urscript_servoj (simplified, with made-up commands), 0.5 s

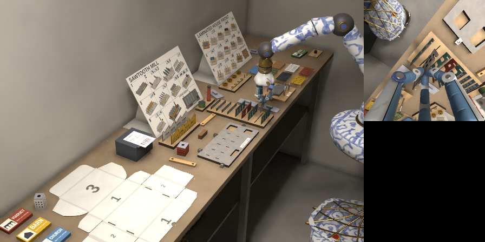R joints -21 32 17 87 -13 64 19, 487 264 96, 1 -5 -100, 92 39 -2, 0, tips 0 -9 147, 5 5 146, -6 5 146. Torso joints 514. Base. Camera -555 1915 1180, 58 -62 -53, -73 -68 -1
servoj([-0.3652, 0.5635, 0.3010, 1.5252, -0.2280, 1.1102, 0.3284])
rq_move(255)
set_thumb([0.000, -0.009, 0.147])
set_index([0.005, 0.005, 0.146])
set_middle([-0.006, 0.005, 0.146])
set_torso([0.514])
set_base([0.000, 0.000, 0.0000])

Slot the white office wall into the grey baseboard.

servoj([-0.3063, 0.4042, 0.3562, 1.6391, -0.2910, 1.2336, -0.0004])
rq_move(254)
set_thumb([0.000, 0.007, 0.139])
set_index([-0.007, -0.007, 0.136])
set_middle([0.006, -0.006, 0.137])
